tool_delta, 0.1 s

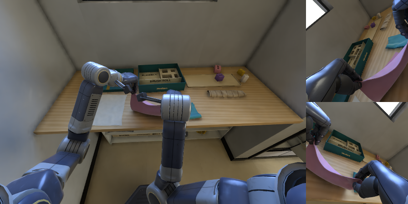R 69 405 333, -2 98 19, 28 -17 94, 0, tips 15 44 122, 20 56 126, 4 53 124, -12 49 122, -28 51 109. L -99 405 441, 4 98 18, -60 17 -79, 0, tips 14 -40 125, 21 -49 125, 5 -50 126, -12 -47 121, -28 -89 109. Base. Camera 1415, 0 74 67, 100 0 0

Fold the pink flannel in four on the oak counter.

R506499486501500514500t502514494i500488495m500496498r500501500l500501500 L504476490499499516500t504476490i499513495m500507496r500499500l500499500 B500500500
